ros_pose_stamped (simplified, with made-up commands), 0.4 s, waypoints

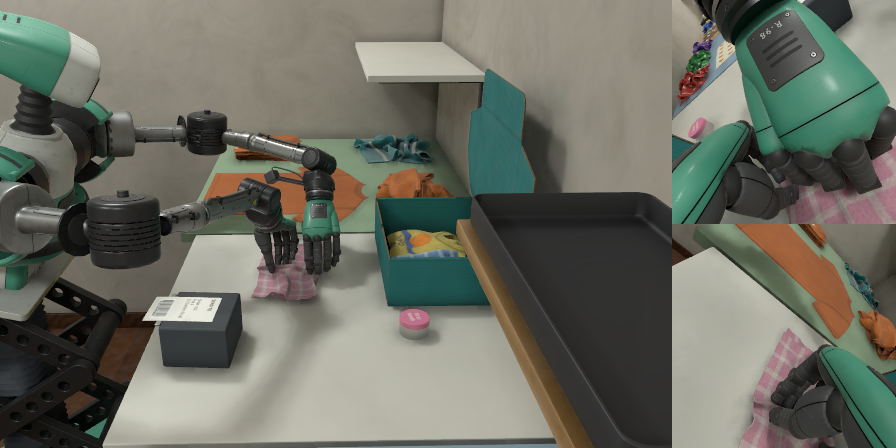R 517 32 817, 7 0 -100, 12 99 1, 3, tips 14 36 126, 21 55 127, 4 55 125, -12 52 122, -28 56 109. L 603 20 816, 0 -1 -100, 2 100 -1, 8, tips 15 -35 125, 21 -57 126, 4 -58 126, -13 -54 122, -28 -56 109. Base. Camera 597 -1155 1418, 4 92 -40, 100 -5 0
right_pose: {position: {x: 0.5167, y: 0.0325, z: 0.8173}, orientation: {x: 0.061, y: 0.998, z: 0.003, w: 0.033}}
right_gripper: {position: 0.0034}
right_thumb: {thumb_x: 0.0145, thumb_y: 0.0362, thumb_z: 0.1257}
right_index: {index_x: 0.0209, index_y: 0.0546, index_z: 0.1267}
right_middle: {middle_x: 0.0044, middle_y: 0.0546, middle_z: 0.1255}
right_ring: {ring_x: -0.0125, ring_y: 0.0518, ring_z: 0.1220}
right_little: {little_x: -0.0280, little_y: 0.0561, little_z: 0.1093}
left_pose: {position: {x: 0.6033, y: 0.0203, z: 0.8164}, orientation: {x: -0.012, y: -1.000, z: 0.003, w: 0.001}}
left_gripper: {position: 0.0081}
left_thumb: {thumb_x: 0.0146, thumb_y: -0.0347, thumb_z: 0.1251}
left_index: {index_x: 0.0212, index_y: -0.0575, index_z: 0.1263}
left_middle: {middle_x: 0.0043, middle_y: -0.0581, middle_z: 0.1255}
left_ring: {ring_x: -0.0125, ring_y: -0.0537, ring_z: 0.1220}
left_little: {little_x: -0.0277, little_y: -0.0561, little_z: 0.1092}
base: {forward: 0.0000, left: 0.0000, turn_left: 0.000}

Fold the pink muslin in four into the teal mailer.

right_pose: {position: {x: 0.5172, y: 0.0319, z: 0.8139}, orientation: {x: 0.061, y: 0.998, z: 0.002, w: 0.032}}
right_gripper: {position: 0.0000}
right_thumb: {thumb_x: 0.0155, thumb_y: 0.0426, thumb_z: 0.1245}
right_index: {index_x: 0.0211, index_y: 0.0484, index_z: 0.1250}
right_middle: {middle_x: 0.0044, middle_y: 0.0484, middle_z: 0.1257}
right_ring: {ring_x: -0.0125, ring_y: 0.0480, ring_z: 0.1217}
right_little: {little_x: -0.0275, little_y: 0.0495, little_z: 0.1093}
left_pose: {position: {x: 0.6040, y: 0.0211, z: 0.8140}, orientation: {x: -0.012, y: -1.000, z: 0.003, w: 0.001}}
left_gripper: {position: 0.0000}
left_thumb: {thumb_x: 0.0147, thumb_y: -0.0442, thumb_z: 0.1245}
left_index: {index_x: 0.0213, index_y: -0.0469, index_z: 0.1244}
left_middle: {middle_x: 0.0043, middle_y: -0.0500, middle_z: 0.1254}
left_ring: {ring_x: -0.0125, ring_y: -0.0477, ring_z: 0.1220}
left_little: {little_x: -0.0277, little_y: -0.0496, little_z: 0.1093}
base: {forward: -0.0004, left: 0.0004, turn_left: 0.000}
